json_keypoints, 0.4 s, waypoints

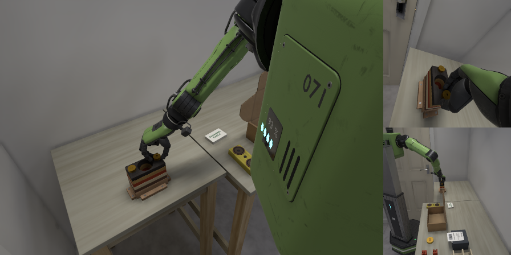R 292 -427 126, 0 -1 -100, 100 -6 0, 25, tips 15 28 123, 23 69 125, 6 68 125, -10 41 65. Base. Camera 212 136 686, -5 -78 -62, -100 8 -2
{"arm": {"points": [291.2, -425.7, 246.1, 269.1, -425.3, 126.0, 314.3, -428.2, 126.2], "thumb": [15.5, 28.4, 123.2], "index": [23.4, 68.8, 124.6], "middle": [5.8, 68.5, 124.5], "ring": [-9.8, 40.5, 65.3]}, "base": [0.0, 0.0, 0.000]}

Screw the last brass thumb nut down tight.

{"arm": {"points": [287.4, -426.8, 246.2, 271.2, -432.0, 125.6, 312.1, -424.3, 126.9], "thumb": [15.4, 27.6, 124.2], "index": [23.7, 65.1, 125.5], "middle": [6.0, 64.4, 125.2], "ring": [-9.9, 40.5, 66.3]}}
